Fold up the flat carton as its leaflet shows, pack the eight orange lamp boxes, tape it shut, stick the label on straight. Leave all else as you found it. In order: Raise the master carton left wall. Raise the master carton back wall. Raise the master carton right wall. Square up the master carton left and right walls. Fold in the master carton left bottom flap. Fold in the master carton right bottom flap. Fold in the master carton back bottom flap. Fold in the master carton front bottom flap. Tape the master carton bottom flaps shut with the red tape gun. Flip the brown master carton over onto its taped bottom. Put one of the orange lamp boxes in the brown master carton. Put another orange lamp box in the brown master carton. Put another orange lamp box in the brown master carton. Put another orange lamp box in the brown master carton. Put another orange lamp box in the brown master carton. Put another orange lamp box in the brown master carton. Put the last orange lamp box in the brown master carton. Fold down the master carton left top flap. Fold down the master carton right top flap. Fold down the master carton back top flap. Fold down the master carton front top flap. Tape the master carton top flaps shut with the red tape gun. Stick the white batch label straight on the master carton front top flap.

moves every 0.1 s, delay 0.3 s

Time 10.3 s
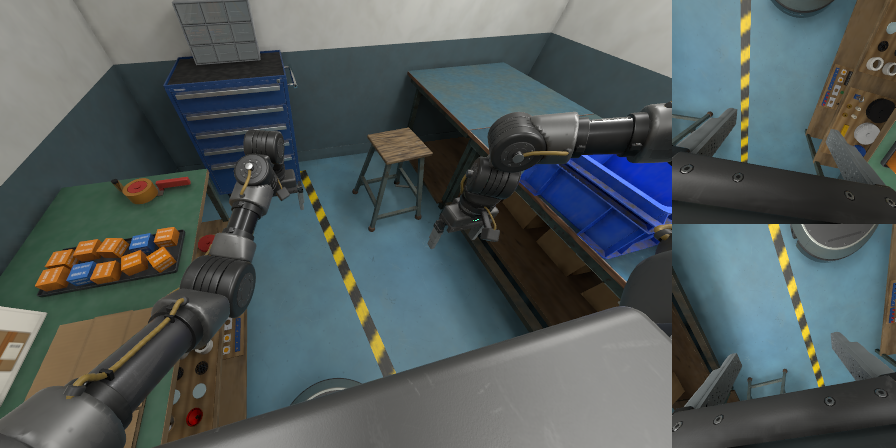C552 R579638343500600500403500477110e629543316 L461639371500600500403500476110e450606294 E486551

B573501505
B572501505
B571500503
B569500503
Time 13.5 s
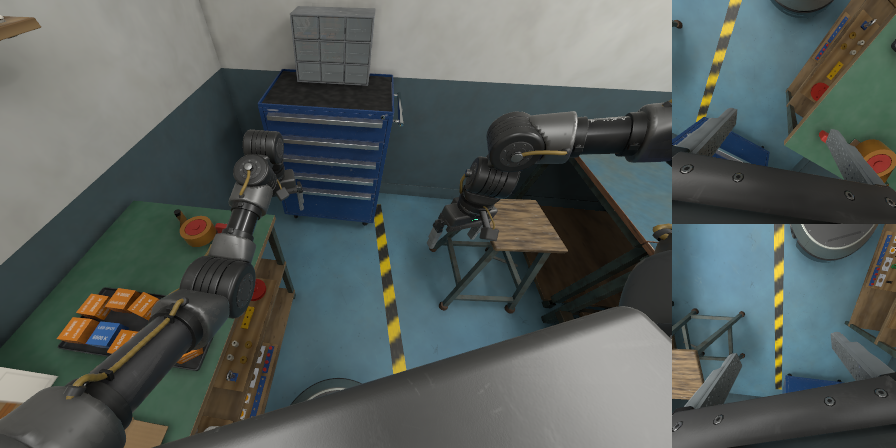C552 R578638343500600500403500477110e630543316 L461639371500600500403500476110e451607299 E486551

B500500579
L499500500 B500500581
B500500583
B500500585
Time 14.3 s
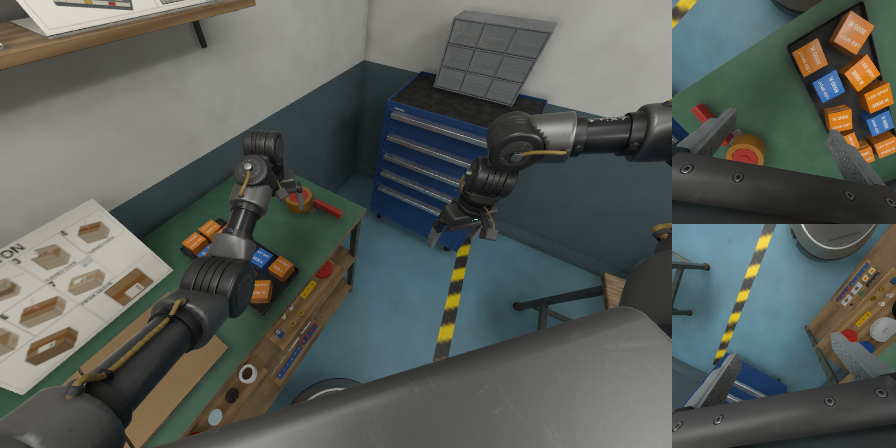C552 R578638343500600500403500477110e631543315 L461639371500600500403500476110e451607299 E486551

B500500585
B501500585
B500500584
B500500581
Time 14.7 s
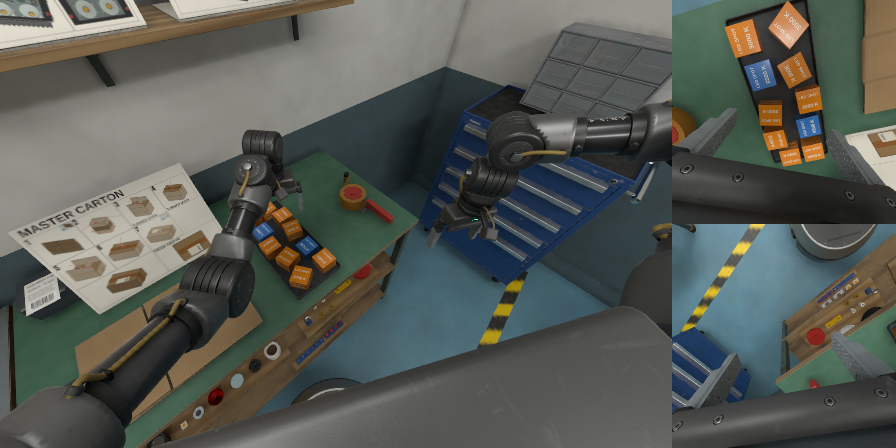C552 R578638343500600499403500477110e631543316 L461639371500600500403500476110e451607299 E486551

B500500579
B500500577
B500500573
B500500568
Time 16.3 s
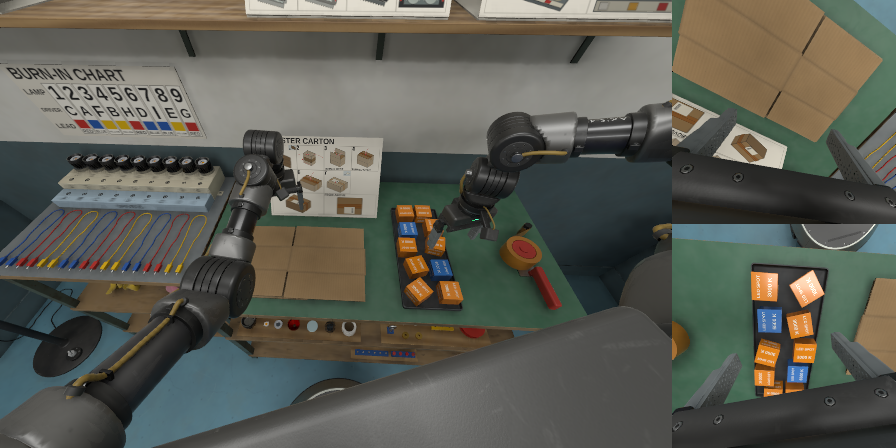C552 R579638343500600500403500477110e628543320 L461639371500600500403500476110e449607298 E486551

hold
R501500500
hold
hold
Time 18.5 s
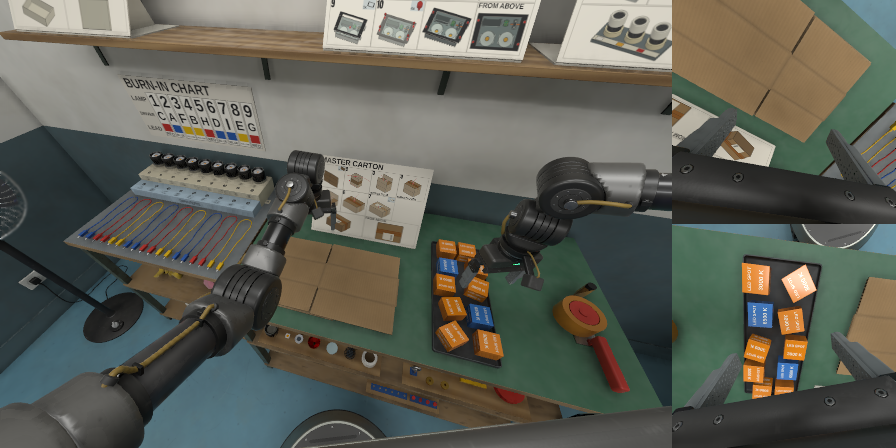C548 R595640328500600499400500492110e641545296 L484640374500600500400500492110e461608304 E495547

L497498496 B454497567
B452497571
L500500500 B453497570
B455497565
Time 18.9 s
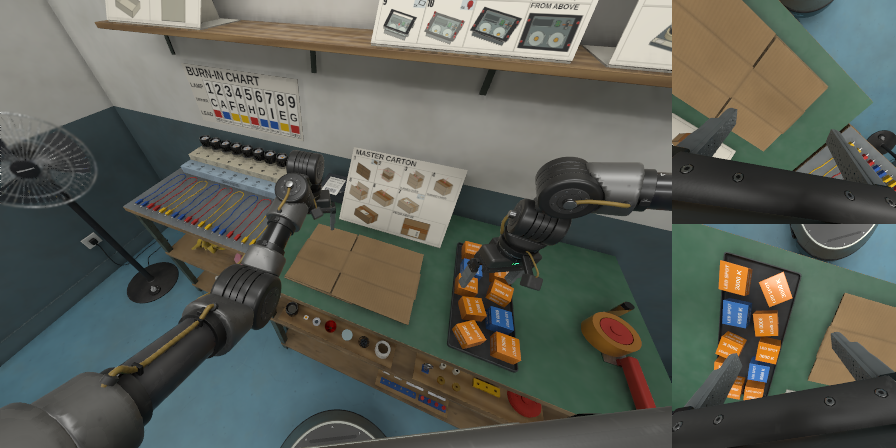C548 R595639329500600499400500492110e643545297 L484640375500600500400500492110e463608308 E495547

B459498559
L501500500 B467498547
B477499534
L502501502 B488499518
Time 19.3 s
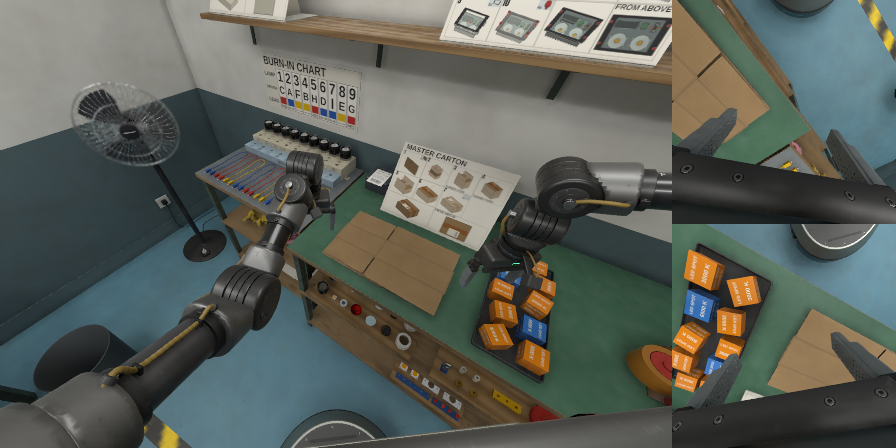C548 R595639329500600500400500492110e642545297 L484640375500600500400500492110e462608307 E495547

R503502502 L503502503 B496500502
L503502503 B500500489
B501500478
L501498499 B501500467
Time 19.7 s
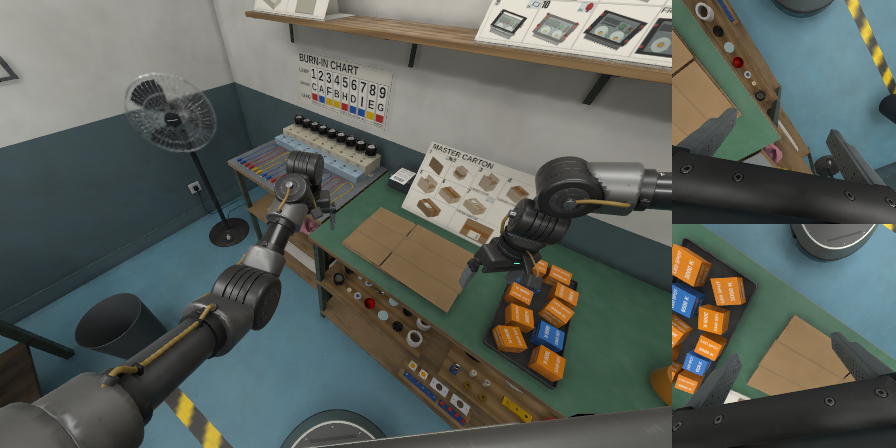C547 R595639329500600500400500492110e641545299 L484640375500600500400500492110e461608305 E495547

R500499497 L501498498 B500500456
L502499499 B500500446
B500500438
R502501500 L502500500 B500500431
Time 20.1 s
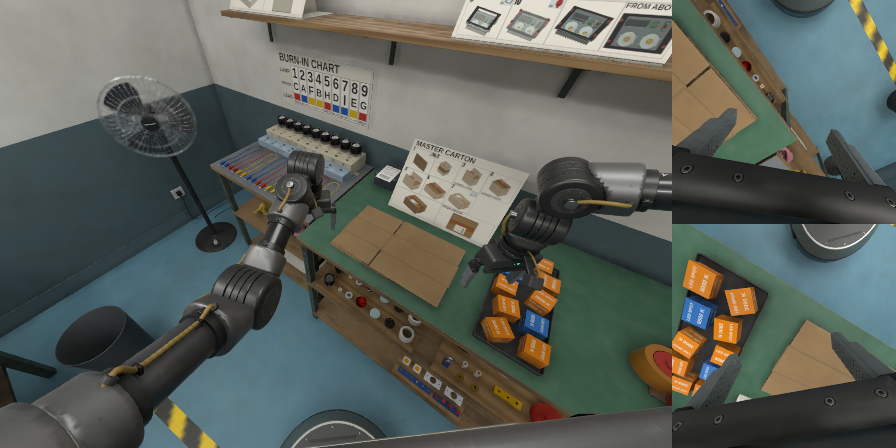C548 R596639328500600499400500492110e640545299 L484640375500600500400500492110e459608303 E495547

B500500426
B500500423
R500499498 B500500421
B500500421
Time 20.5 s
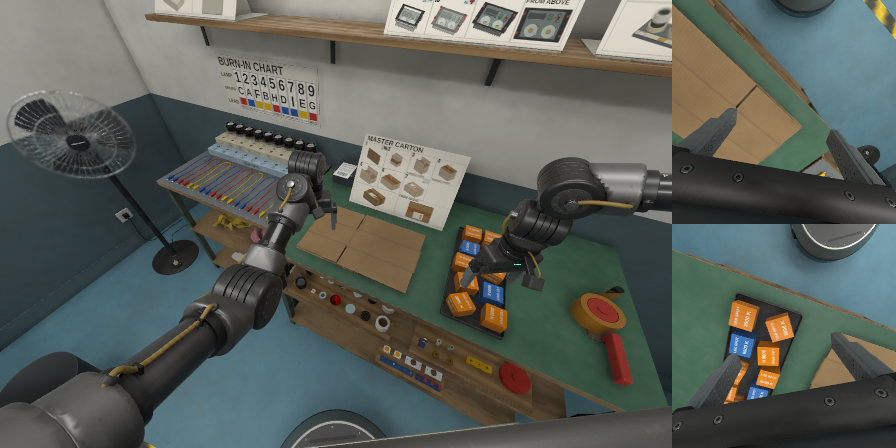C548 R596640328500600499400500492110e639545300 L485640375500600500400500492110e458608303 E495547

B500500424
B500500426
R499499500 B500500433
B500500441
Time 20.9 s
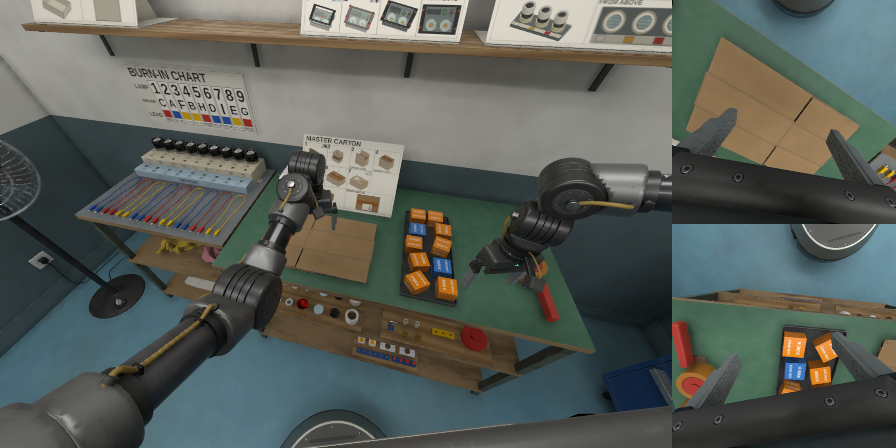C548 R596640328500600500400500492110e639545301 L485640375500600500400500492110e458608303 E495547

B500500449
B500500458
R498500501 L498500500 B500500469
L498500500 B500500480
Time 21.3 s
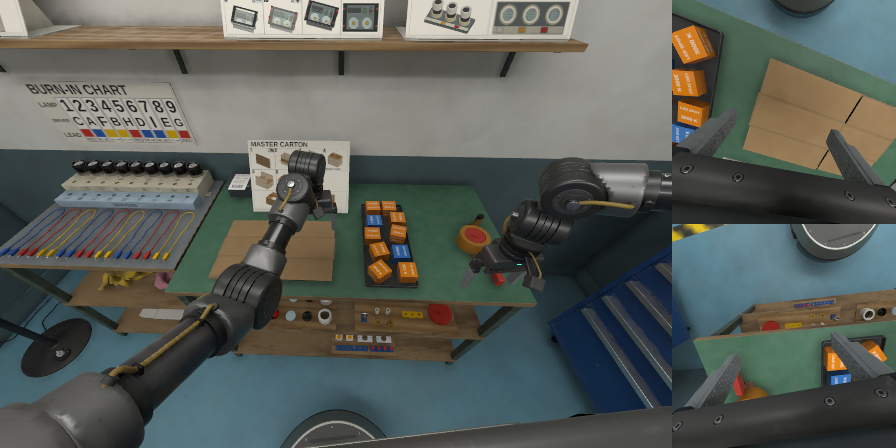C548 R596639328500600500400500492110e639545299 L485640375500600500400500492110e459608304 E495547

R498500501 B501500493
L497500500 B508500509
R498499501 B521500527
R497500504 B536501544
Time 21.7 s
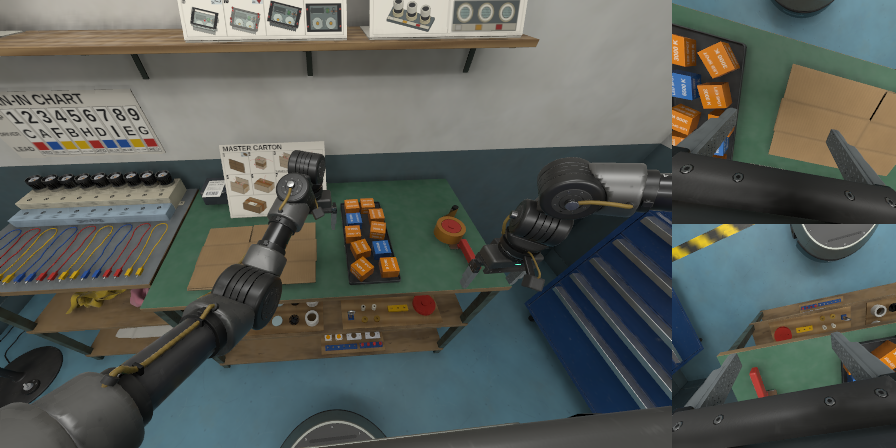C548 R596640328500600500400500492110e640545298 L484640375500600500400500492110e460608304 E495547

L497505506 B548502558
R496503508 L496505507 B554503565
R497501504 B555503566
B551503560
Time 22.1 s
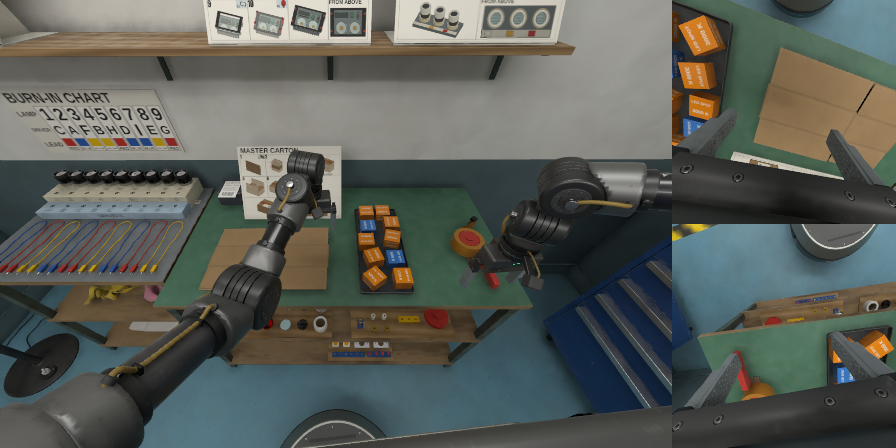C547 R595639329500600500400500492110e642545294 L484639375500600501400500492110e462608305 E495547

B541502548
B528501533
R502498495 B513500515
R504499495 L504498496
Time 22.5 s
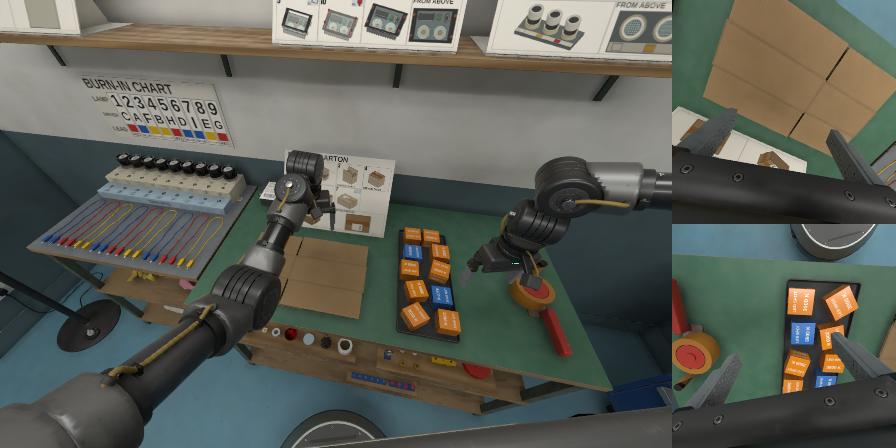C548 R595640328500600499400500492110e642545291 L484641374500600499400500492110e462608301 E495547

hold
hold
L499500501
hold
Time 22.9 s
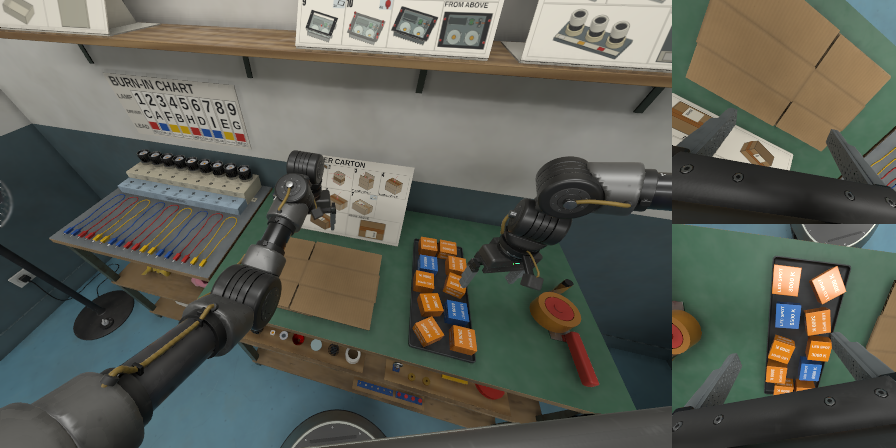C548 R596639328500600499400500492110e641545296 L484641374500600500400500492110e461608303 E495547

hold
hold
hold
L500499500
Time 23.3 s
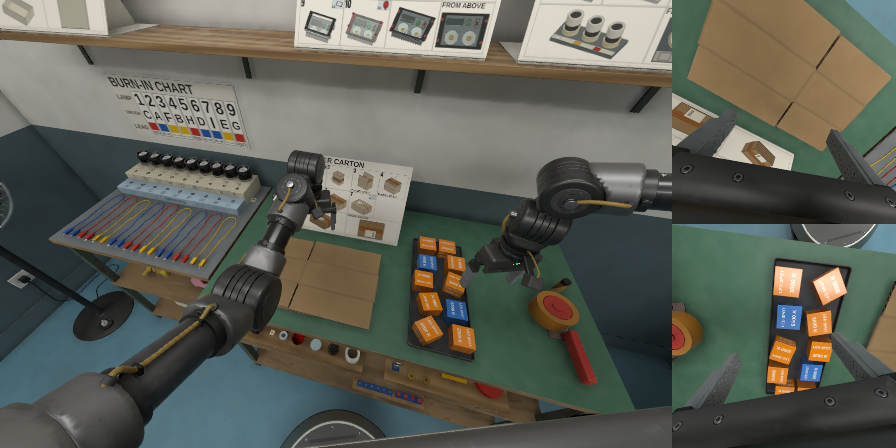C548 R596639328500600499400500492110e641545297 L484640374500600500400500492110e461608304 E495547

L497498505502501501500
L494494513506502503500
L490487521512503506500
L487480530517505509500
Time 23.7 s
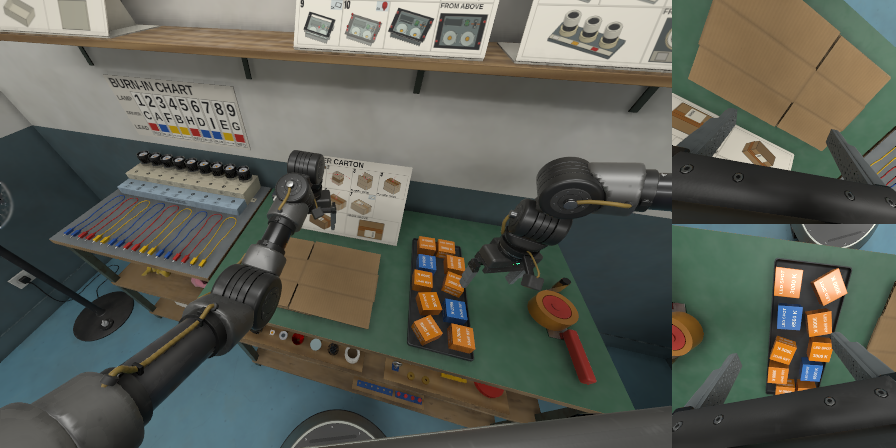C547 R596639329500600500400500492110e640545298 L484640375500600500400500492110e460608305 E495547

L485472537522507511500
L486466542525510513500
L488460545528513514500
L492456545529517516500
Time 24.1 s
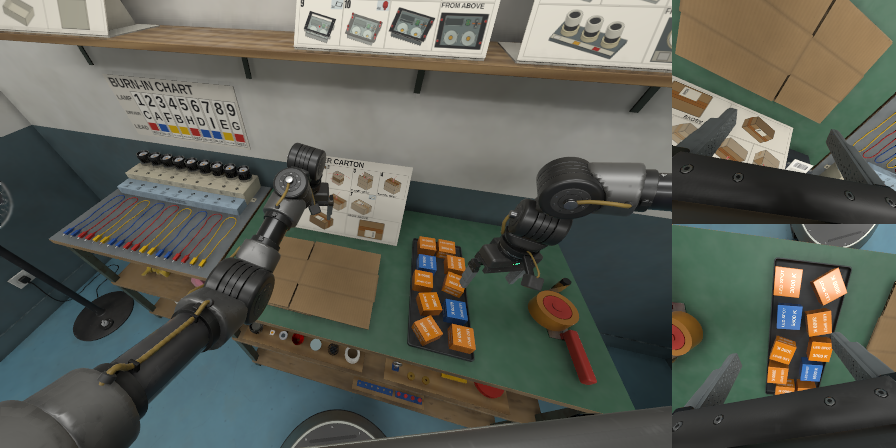C548 R596639329500600500400500492110e641545297 L480634385491598519400491497110e457606306 E495547

L497452542530520518500
L504455536528524519500e462482512
L509463528525527520500e459480511
L512476521521530520500e457477510
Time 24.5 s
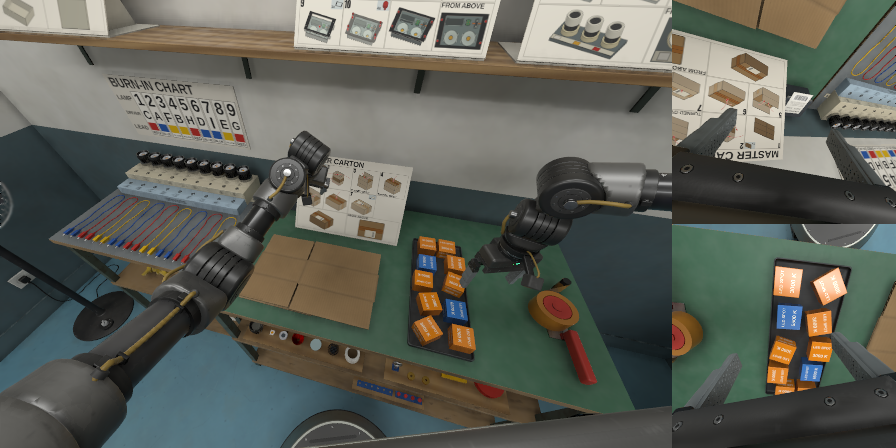C548 R596639329500600500400500492110e641545297 L476620400480583552404473507110e447602311 E495547

L512495514516533521500e454477507
L505516509509534521500e453476504
L495535502501534521500e455474502
L481549494493531520500e456474499
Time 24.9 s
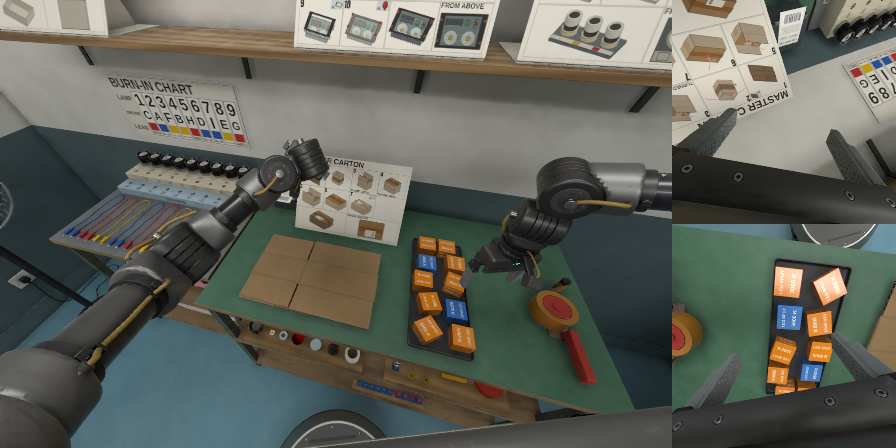C548 R596639329500600500400500492110e641545297 L479605413486553583422442524110e431593316 E495547

L467558485487528518500e458474497
L453562477483524516500e459475494
L442561470480519514500e461475492
L435557464478514511500e465477491
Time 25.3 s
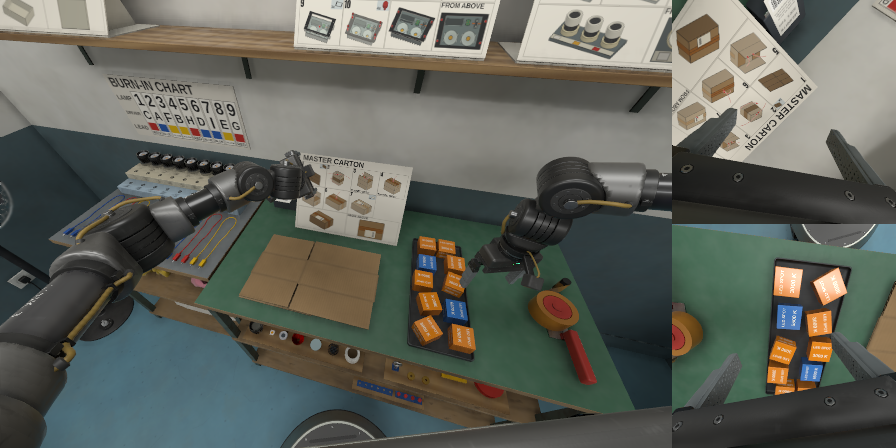C548 R596639329500600500400500492110e641545297 L476619413513551585464423552110e414583317 E495547

L433550460477510509500e470480491
L434541459478507507500e472480490
L439533460480504506500e478484492
L447525463482502504500e481487491
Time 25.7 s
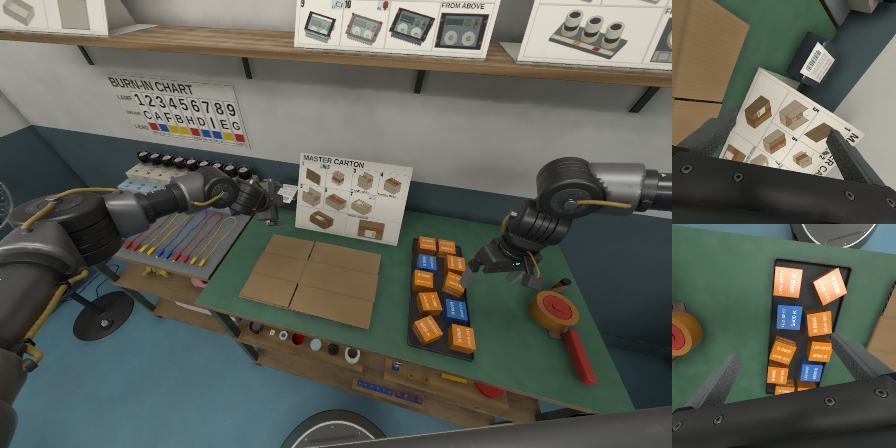C548 R596639329500600500400500492110e641545297 L453643401521574563493436577110e398574315 E495547

L459517469486501503500e485490492
L470511477490500502500e490493495
L482507486493500501500e495495497
L492502495
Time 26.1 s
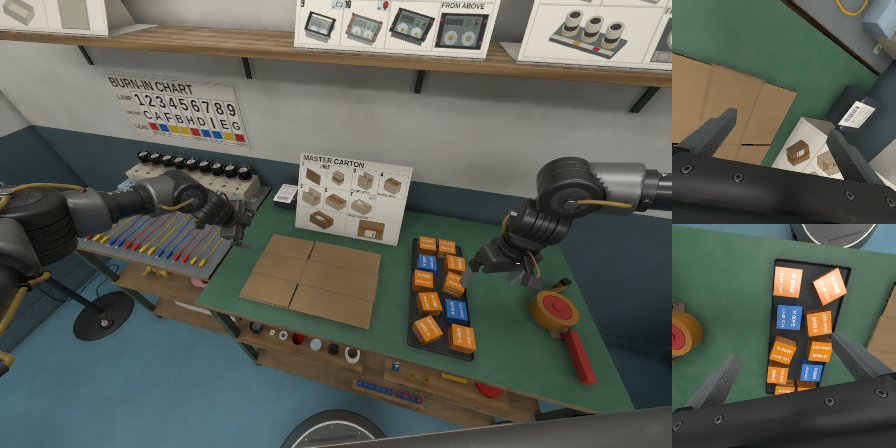C548 R596639329500600500400500492110e641545297 L432655387518589543501456590110e388567311 E495547

hold
hold
hold
R494505502502482500496 L500503499500500500496
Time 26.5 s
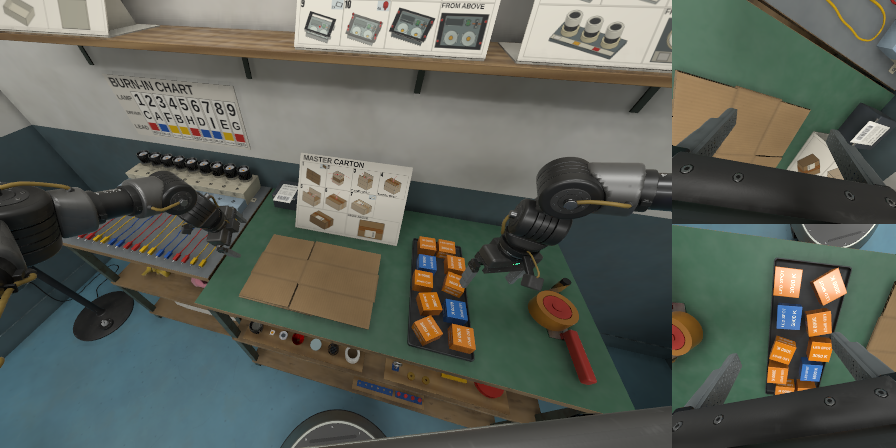C548 R596639329500600500400500492110e641545297 L423658381517593534502465594110e385565309 E495547

R486511505505464501476 L500506499500500500476
R475519510506455500500 L500511500
R467526513506454499460e479510526 L500515501500500500466
R461531515507453498472e471514532 L500518500
R459532515507454498467e470518531 L499519500500499500475
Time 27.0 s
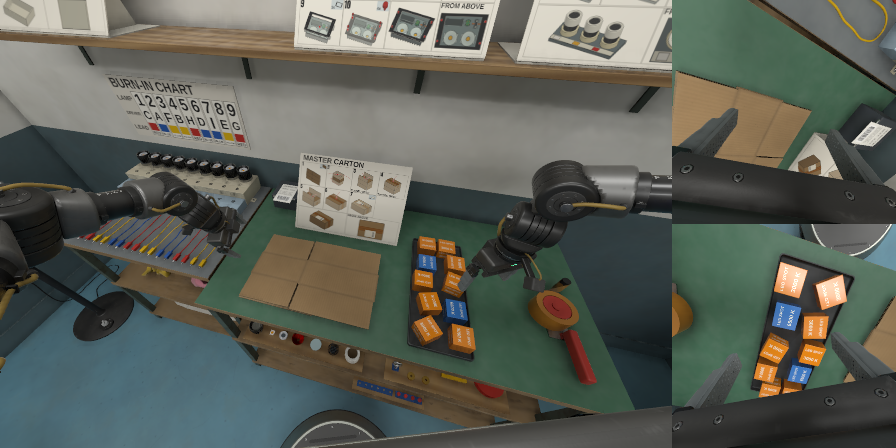C548 R593642330499600502405500469109e640546299 L423659381517593534502466594100e385566309 E495547

R459532514507454497500e469521529 L500518500
R460531514508455496475e468521527 L501517500500500500475
R461533514508454495500e465523525 L501519498
R460532515508454494476e463521524 L500518500500500500476
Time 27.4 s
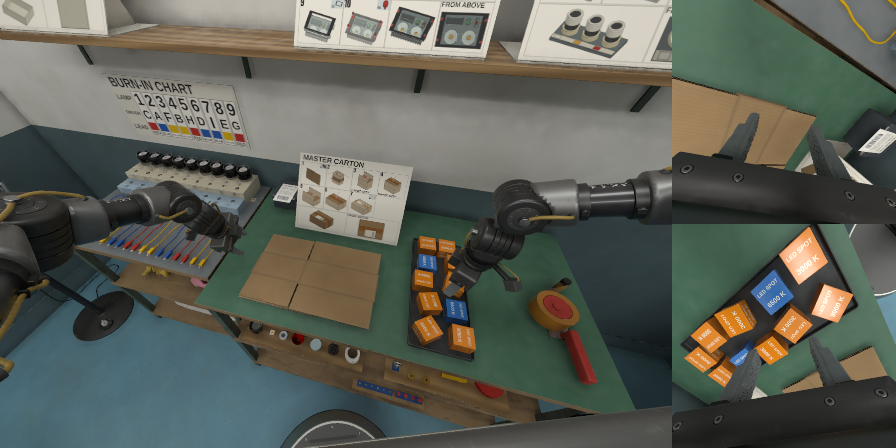C548 R579653335498599510444507418053e630552310 L423666380516593533502466594053e387570309 E495547

R460531515509455493500e467528518 L500518500
R460531515509455493486e467531514 L499518500500500500486
R461532515509455492500 L499518499
R463529515510456491500e465525511 L500516500
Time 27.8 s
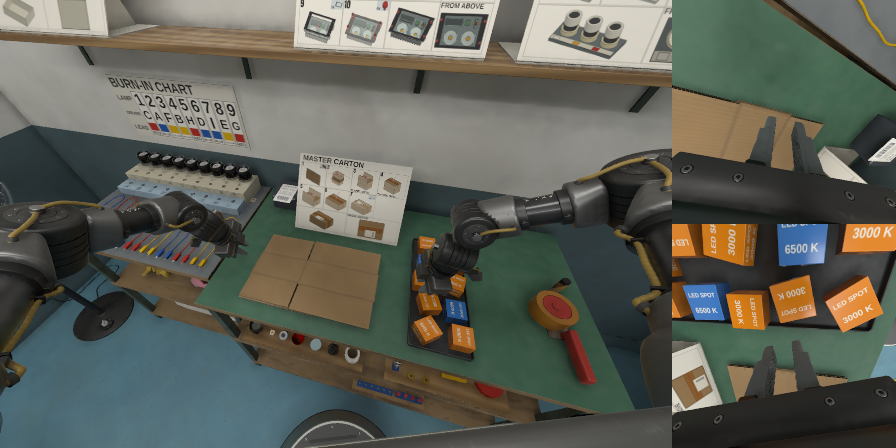C548 R562667341495598518505518402014e615561321 L423673381516593533502466594014e390575310 E495547

R471523511510455489500e474523506 L500513499
R480515508510458489500e485517502 L500509500
R490507505507473493500e494509500
L501501499
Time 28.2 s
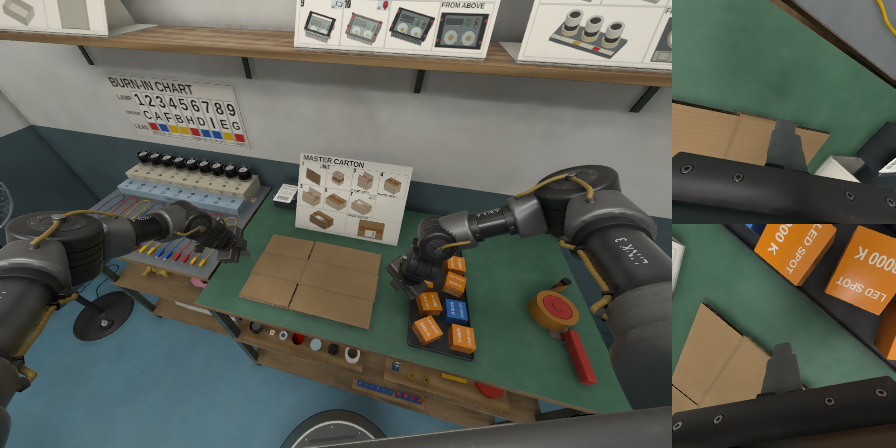C548 R546679347492596525564524427000e601572327 L423681381516593533502466594000e393580310 E495547

hold
hold
hold
R499508501 L501509500
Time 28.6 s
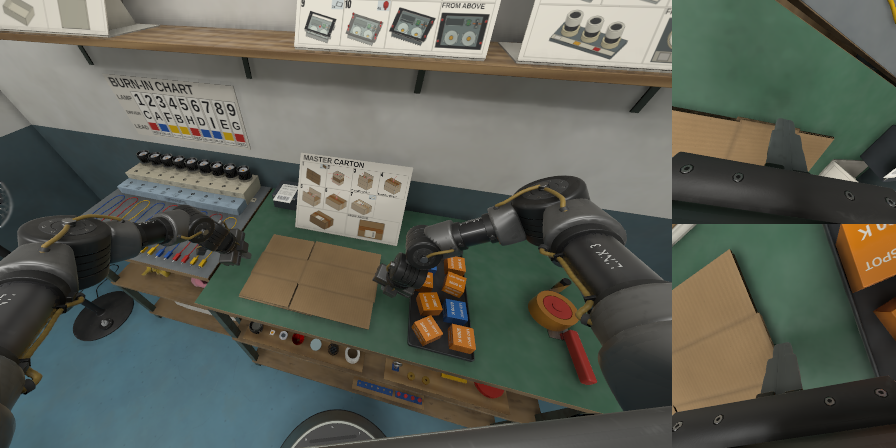C548 R541683349491595531589522460000e596577327 L423683381516593533502466594000e394582310 E495547

R498515501 L502517499500499501500
R497516501 L505520498
R495512502 L506515500
R493506502 L507509499501500500500
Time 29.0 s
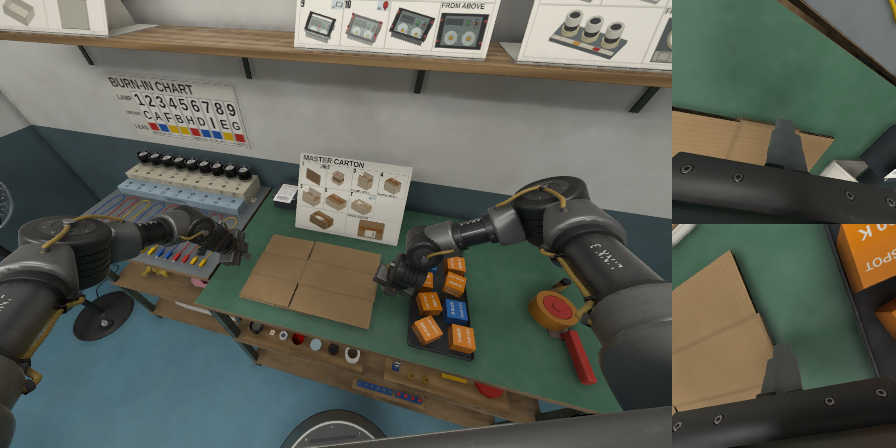C548 R541683349491595531589522460000e596578327 L423683381516593533502466594000e394583310 E495547

R492502502 L508503498
R494497501 L506500497
R497495500
R498493501500499501500 L503499499
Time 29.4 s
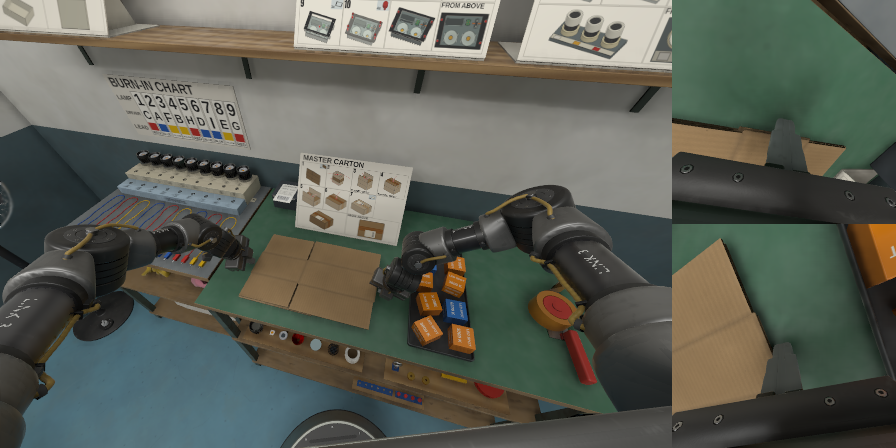C548 R539690350491595531589522460000e593582327 L425691380515593533501466594000e398588310 E495547

R498493501
R497492501 L504499500
R497490500501500501500 L504500499
R497488500
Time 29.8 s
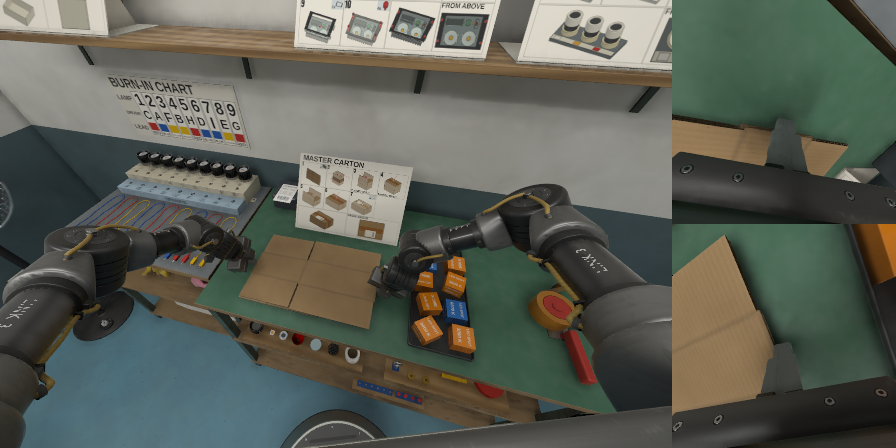C548 R538688350491595531589521460000e593581327 L427691380515593534501465594000e398588310 E495547

R498487500 L505499499
R498485501501501502500 L506499499499501498500
R499483501502501502500 L507499499
R499480500502500502500e505484502 L508499498500502497500
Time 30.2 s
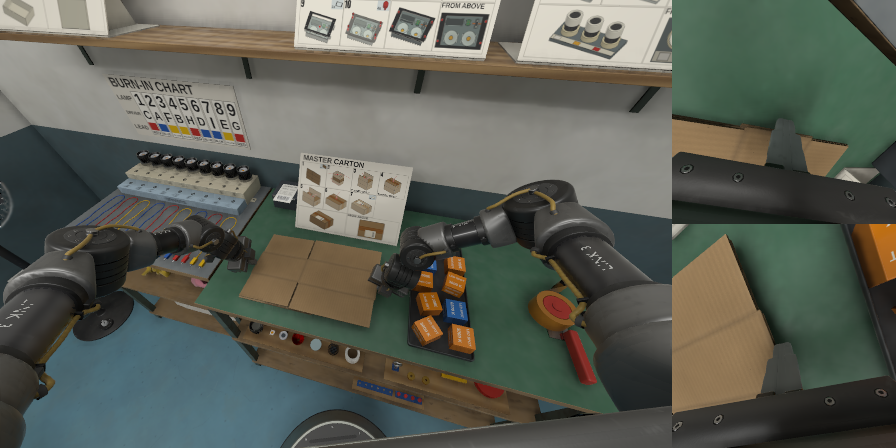C548 R538685350491595531589522460000e594579328 L427691380514593534501465594000e398588310 E495547

R499477500502500502500e506482502 L509499497500502496500
R498474500502500502500 L511499497500502494500
R498472500502500502500 L514499497500502494500
R498470501503500502500 L519498496500502493500
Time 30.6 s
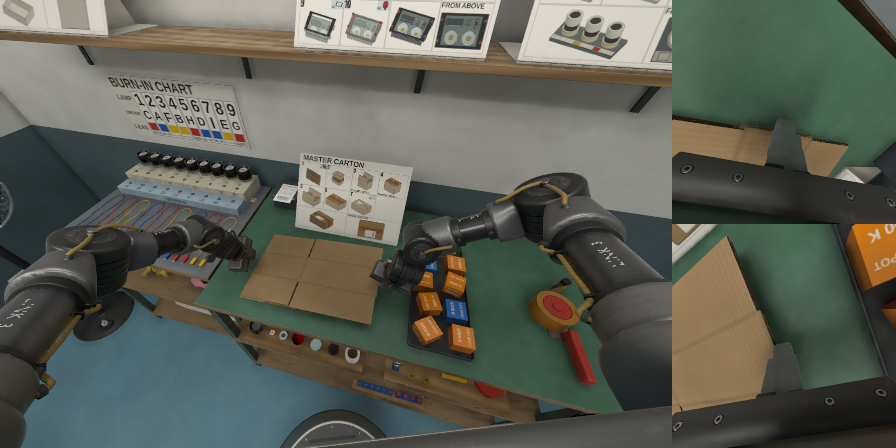C548 R538679350490594533589523460000e596574328 L428691379516593534501466594000e398588310 E495547

R498468501503500503500 L525498495500503493500
R497468501503500503500 L531498493501505491500
R496469501503501503500 L536498493503507489500
R496472500503501501500 L533498492505508488500
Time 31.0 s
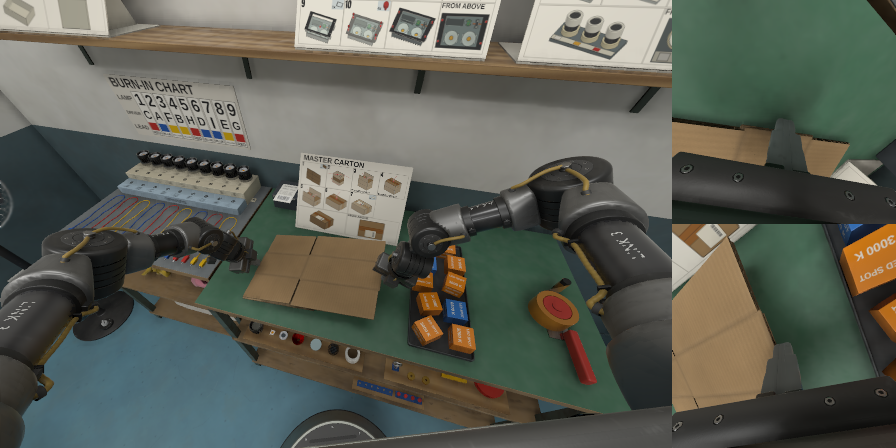C548 R539668350489593535588525461000e599567328 L431691379522592534501465594000e397589309 E495547

R493474501503501501500e496481504 L532498492505509488500
R482478504503501501500e483482507 L520498496505509489500e496506495
R470482508503501501500e469486511 L509498499505509490500
R463485510503502501500 L502498501505508490500
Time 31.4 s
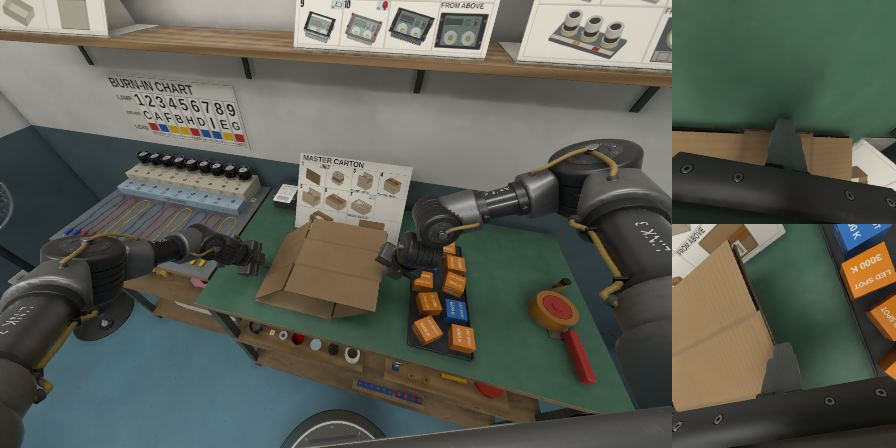C548 R539657350487591538587529461000e601559328 L441690376533588534503463593000e395592307 E495547

R463489509502502501500 L500499500504508490500
R466494508502502501500 L501499500503507491500
R472497506502501501500 L501499500503506493500
R485499504
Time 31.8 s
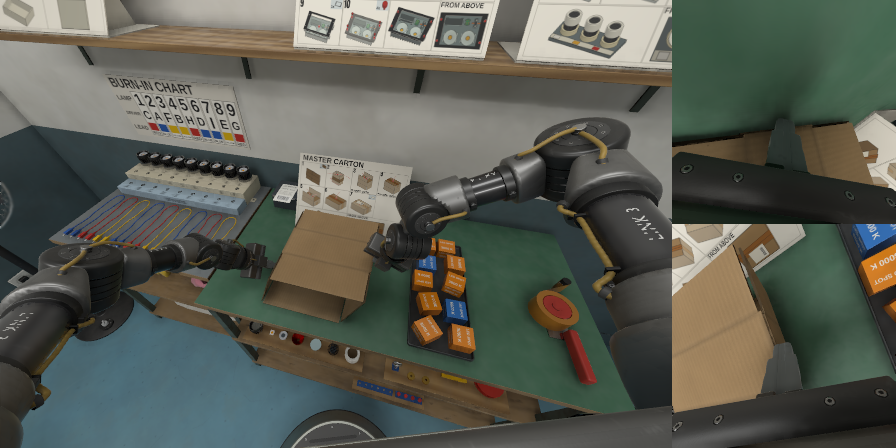C548 R529648353487589543586531461000e591553332 L448690375551579535509455589000e394594305 E495547

hold
R499501500
hold
hold
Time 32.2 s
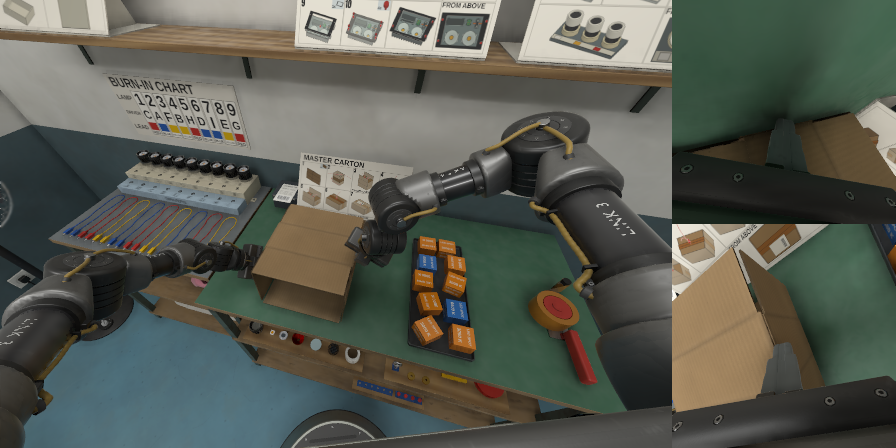C548 R519646356487588545585533460000e580553334 L448689375561572533512450586000e395597304 E495547

R497501500 L486490503
R494501501501501500500 L472479507501501500514
R491501502 L462471508505507505500
R488501503 L463470504509514509533
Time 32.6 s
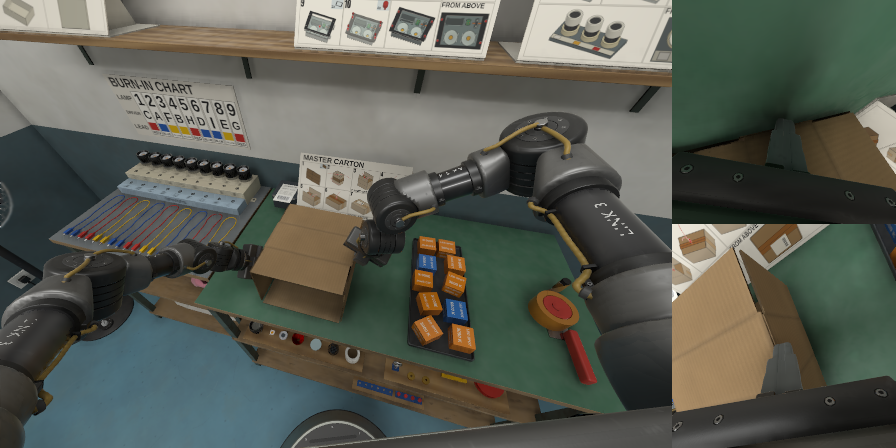C548 R518646356487588545585533460000e580553334 L448689375561572533512450586000e394597304 E495547

R480503505501501501500 L463468503513519513500
R472505507502501502500e474505503 L465467501515521514535
R464509509504501503500 L465465501516523516500
R460514510505501503500 L465465501515523516525
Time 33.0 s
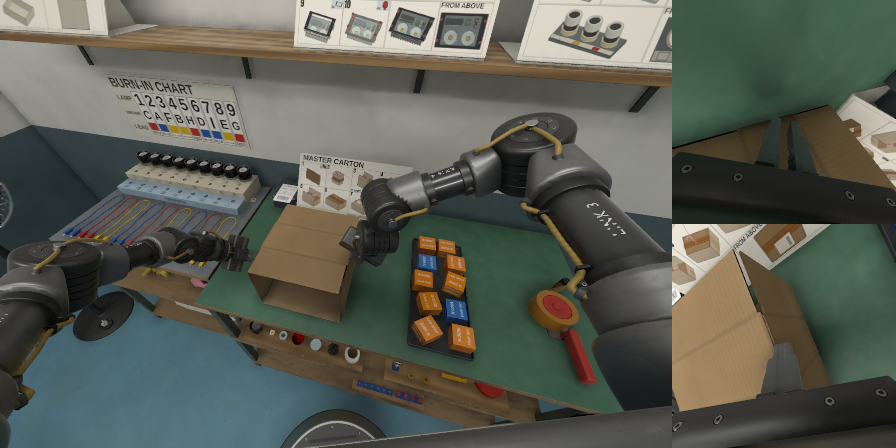C548 R514646357487588546585534459000e576554335 L435679378560573533523446581017e387588304 E495547

R459519511505500504500 L465465502515523516500
R462523510505500504500 L466466502516523515525e483470492
R468524509504500503500 L465465502516523515500e482475488
R474523507 L466465501516523516525e483476488
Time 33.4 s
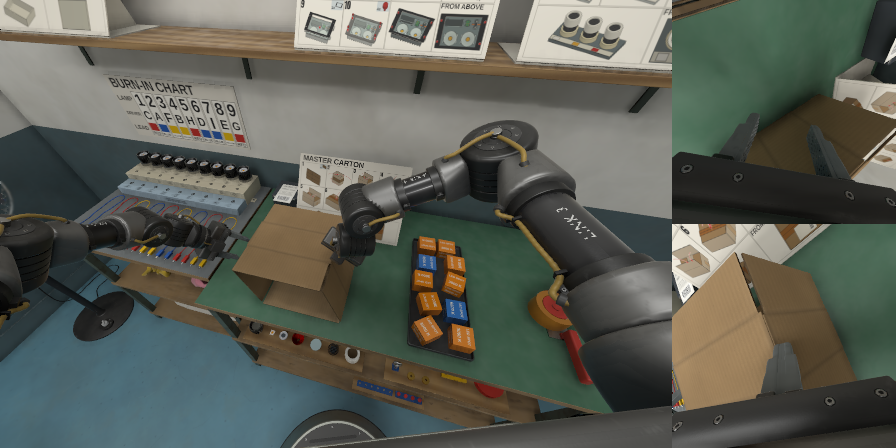C547 R501649360485585551583539460000e564558335 L421666378554578532557439555066e379572303 E495547

R482516504 L466464502516523516500e485475489
R492510501 L468467502515522515500e487478489
R504504496502500500500 L480479501509514509500
R513504490503500499520 L493492501503506504500
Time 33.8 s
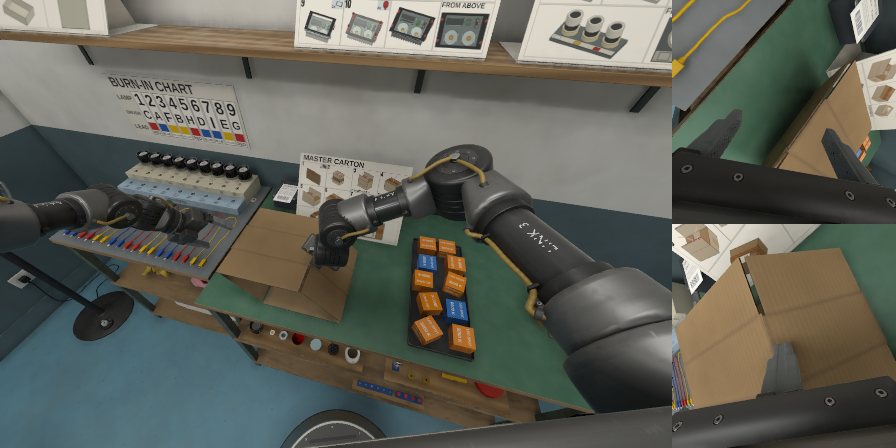C548 R487658364482581555581544462000e553567334 L407651379547582534582446519105e372561299 E495547

R524506485 L499500501
R531503484501500499540e522497504 L503502501500500500500
R536504482500500500530e526498502 L514513496
R537505481500500500540e529502501 L526525493
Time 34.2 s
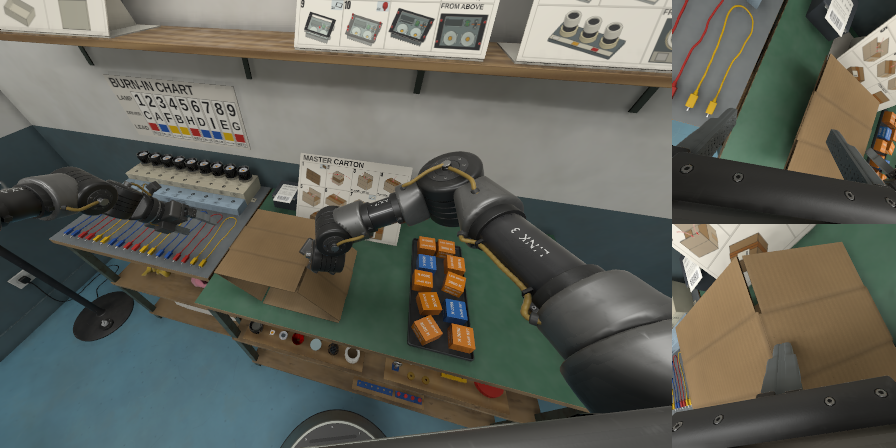C547 R487660363482580557581545463000e552569333 L398642379542583536590457494110e368555296 E495547

R538509482500500500527e532505500 L532533491
R539512483500500500535e533506499 L532535492
R538514484e533508497 L532534492
R537515485500500500526e537511495 L532534491
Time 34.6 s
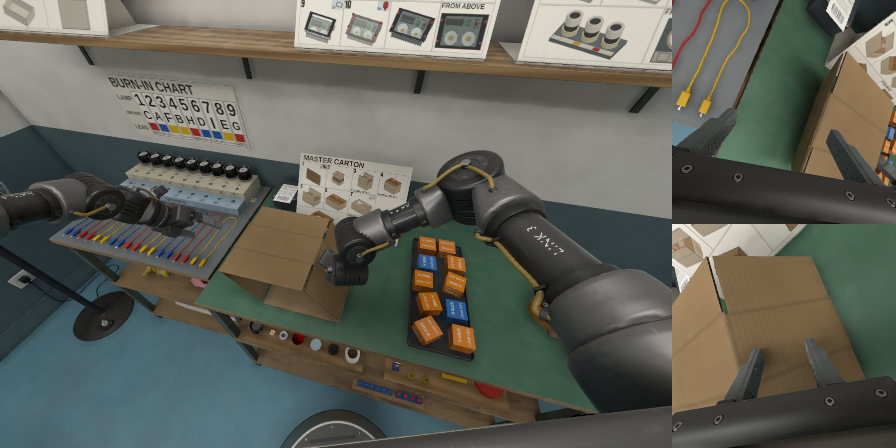C548 R500662356482579558581545463058e563569334 L403647378542583536590457494110e369557297 E495547

R533515488e539516491 L532533491
R529515490e541520488 L532532491
R523517493e533519488 L529528492
R516516496e525517489 L525523493
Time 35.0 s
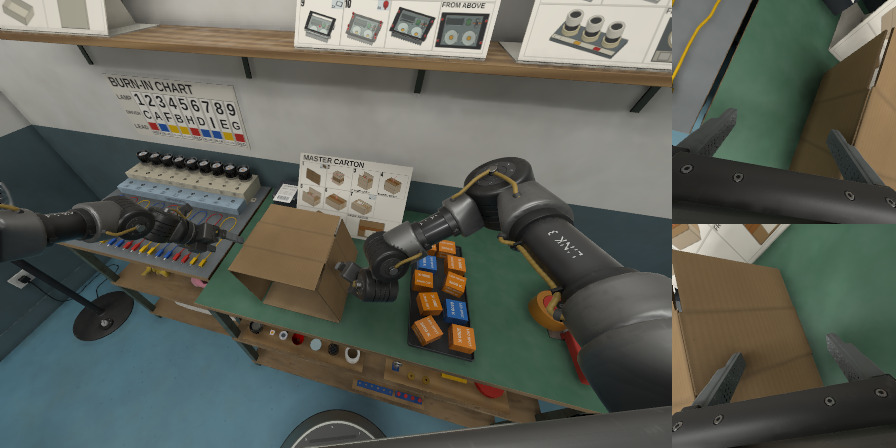C548 R516667349482579558581545464107e577572333 L416661374542583536590457494110e373566299 E495547

R510511497e518513491 L520515495
R505504498e513509493 L515507496
Re505503497 L511501497
R498500500 L509501497
